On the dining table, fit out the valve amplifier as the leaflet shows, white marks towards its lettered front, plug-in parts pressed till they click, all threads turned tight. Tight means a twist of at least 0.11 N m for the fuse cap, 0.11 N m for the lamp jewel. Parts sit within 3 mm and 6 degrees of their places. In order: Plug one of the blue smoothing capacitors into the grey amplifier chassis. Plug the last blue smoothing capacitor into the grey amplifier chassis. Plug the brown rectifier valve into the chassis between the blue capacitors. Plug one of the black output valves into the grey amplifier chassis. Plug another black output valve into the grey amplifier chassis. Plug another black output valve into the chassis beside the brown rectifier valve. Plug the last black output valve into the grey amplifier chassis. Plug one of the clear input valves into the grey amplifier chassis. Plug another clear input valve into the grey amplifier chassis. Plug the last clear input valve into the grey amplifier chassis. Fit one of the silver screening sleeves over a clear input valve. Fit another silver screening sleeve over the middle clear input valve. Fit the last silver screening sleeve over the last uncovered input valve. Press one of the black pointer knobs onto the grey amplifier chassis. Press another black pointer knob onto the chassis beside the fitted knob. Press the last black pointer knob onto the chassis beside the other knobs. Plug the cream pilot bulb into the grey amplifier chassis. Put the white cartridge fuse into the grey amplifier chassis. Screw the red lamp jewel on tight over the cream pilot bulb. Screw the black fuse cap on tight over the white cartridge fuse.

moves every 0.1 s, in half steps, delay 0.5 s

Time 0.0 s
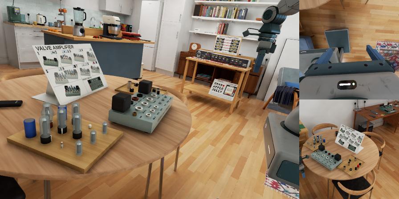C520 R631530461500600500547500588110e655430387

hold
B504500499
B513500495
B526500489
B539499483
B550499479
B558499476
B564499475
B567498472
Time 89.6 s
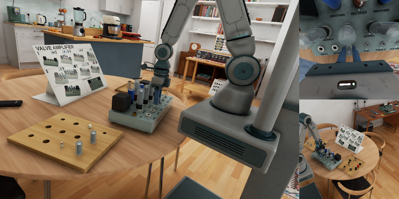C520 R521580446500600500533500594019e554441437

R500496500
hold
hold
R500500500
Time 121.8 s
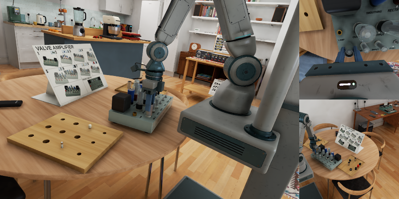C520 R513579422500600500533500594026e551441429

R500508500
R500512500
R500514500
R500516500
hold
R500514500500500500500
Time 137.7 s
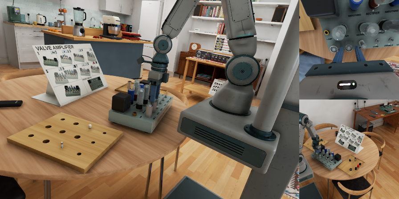C520 R517570435500600500533500594037e564436434

R458516629
R458522629
R458524629
R458522629
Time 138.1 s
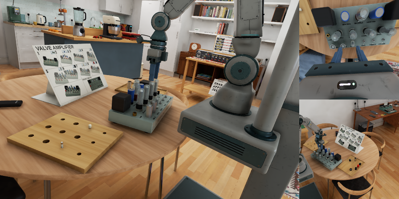C520 R513551447500600500533500594044e575433433

R458522629
R459524626
R457524627
R457524627501500502500
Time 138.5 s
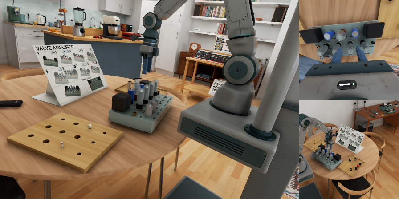C520 R504552473501600499533501594044e565438445

R457524627
R459526626
R458534624
R460546618
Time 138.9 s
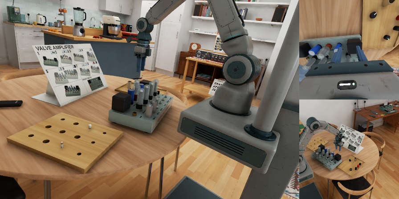C520 R495557503501600499533500594044e553451465

R466564600
R473578579
R481578550
R489570529
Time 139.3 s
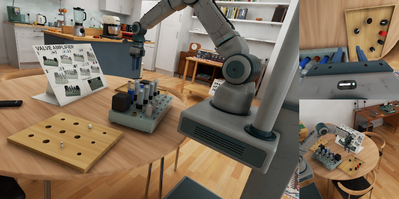C520 R486562529501600499533501594044e545468480

R494550512
R498532504
R499514498
hold
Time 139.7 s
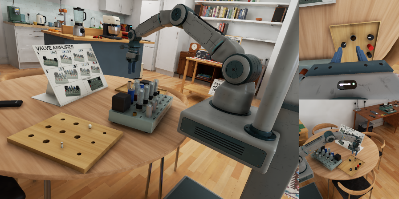C520 R480573547501600499533501594044e539486490

hold
hold
hold
R498508501
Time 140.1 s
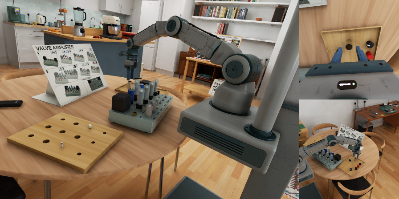C520 R479585551500600499533500594044e537496493

R498518501
R497532500
R499538498
R500534497
R500522500
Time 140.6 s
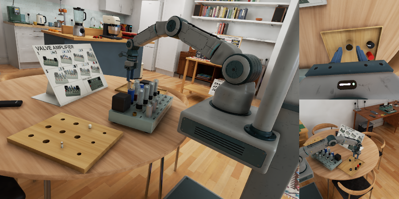C520 R479585551500600500533500594044e537496493

R500510500
hold
hold
R500500500500500500460
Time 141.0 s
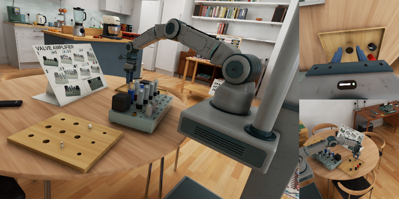C520 R478592551500600500533500594044e536500493

R500500500500500500460
R500500500500500500460
R500500500500500500490
R500500500500500500490
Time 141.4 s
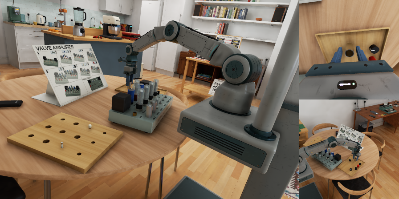C520 R478594551500600500533500594044e535501494

R500500500500500500490
hold
hold
hold
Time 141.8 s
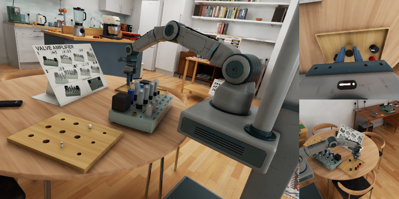C520 R478594551500600500533500594026e535501494

hold
R500488500
R502474499
R502446496
R504424492
R511404471
R523400444
R534408417
R543426398
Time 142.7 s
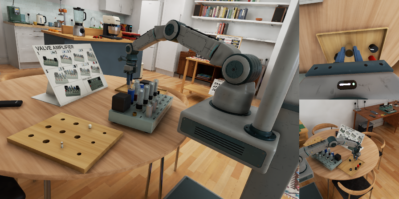C520 R478592551500600500533500594026e536499493

R548444386
R549456381
R549464378
R549466378
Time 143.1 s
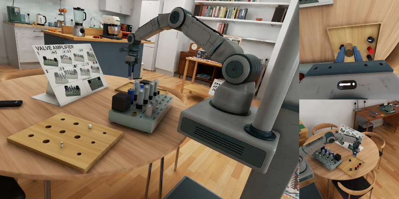C520 R481574545500600500533500594026e540483488

R551466377
R551468377
R549468378
R549468378
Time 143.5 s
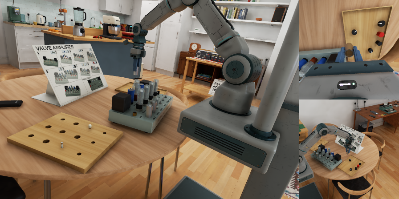C520 R490561523500600500533500594026e549459474

R549466378
R549468378
R551478377
R551492379
